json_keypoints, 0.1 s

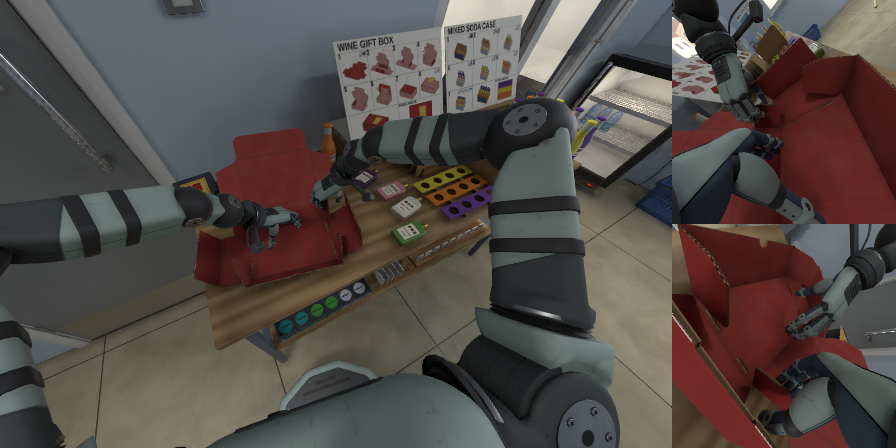R 576 -134 880, 31 -21 -93, 8 98 -19, 36, tips 13 15 105, 18 63 106, 3 64 105, -10 64 103. L 511 13 859, 0 -3 -100, -51 86 -2, 81, tips 13 11 103, 17 -89 104, 3 -90 106, -10 -90 102. Base. Camera 127 -22 1367, 59 -17 -79, -28 -96 0
{"right": {"points": [539.2, -109.2, 991.8, 574.0, -161.1, 885.7, 578.2, -106.6, 875.0], "thumb": [12.5, 15.0, 104.7], "index": [17.6, 63.1, 105.5], "middle": [3.2, 63.5, 105.2], "ring": [-10.3, 63.9, 102.6]}, "left": {"points": [511.3, 16.4, 978.9, 485.7, 56.2, 857.7, 536.8, -30.4, 860.2], "thumb": [12.9, 10.8, 102.9], "index": [17.4, -89.2, 104.2], "middle": [3.4, -89.7, 105.7], "ring": [-10.2, -89.6, 102.2]}, "base": [0.0, 0.0, 0.000]}

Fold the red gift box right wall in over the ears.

{"right": {"points": [539.3, -109.4, 992.1, 574.1, -161.5, 886.0, 578.3, -106.7, 875.2], "thumb": [12.4, 15.3, 104.7], "index": [17.6, 63.3, 105.6], "middle": [3.2, 63.7, 105.3], "ring": [-10.3, 63.7, 102.6]}, "left": {"points": [512.3, 3.2, 948.4, 483.6, 45.8, 828.8, 539.8, -37.6, 827.9], "thumb": [13.1, 9.9, 103.5], "index": [17.4, -88.8, 104.5], "middle": [3.5, -89.1, 105.7], "ring": [-10.2, -90.0, 102.1]}, "base": [0.1, 0.0, 0.000]}
